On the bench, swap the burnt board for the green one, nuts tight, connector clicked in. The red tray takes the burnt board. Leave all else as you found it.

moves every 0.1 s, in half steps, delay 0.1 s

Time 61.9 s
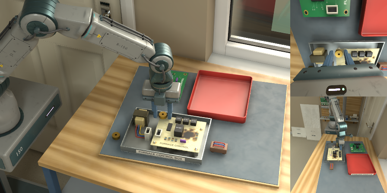C542 R499770525501600500593500462035e422668522

R500500500500612500500
R500500500500610500500
R500500500500610500500
R500500500500612500500
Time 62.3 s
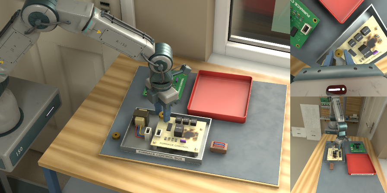C542 R499770525500600500548500412035e422667526

R498500500500612500500
R498500500500612500500
R500500500500612500500
R500500500500612500500
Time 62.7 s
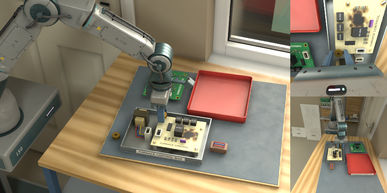C542 R499770525500600500461500408035e423667534

R500500500500610500500
R500500500500610500500
R500500500500612500500
R500500500500612500500
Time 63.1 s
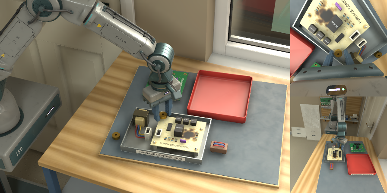C542 R499770525500600500407500462035e424668540

R500500500500612500500
R500500500500610500500
R500500500500610500500
R498500500500612498500
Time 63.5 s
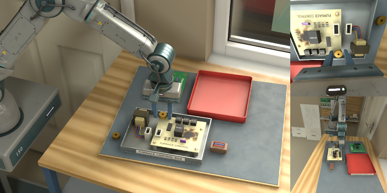C542 R499770525500600501408500539035e425669546

R500500500500612498500
R500500500500612500500
R500500500500610500500
R500500500500610500500
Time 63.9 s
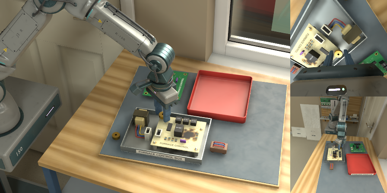C542 R499770525501600501463500593035e426671553

R500500500500612500500
R500500498500604500500
R500500500500568500500
hold
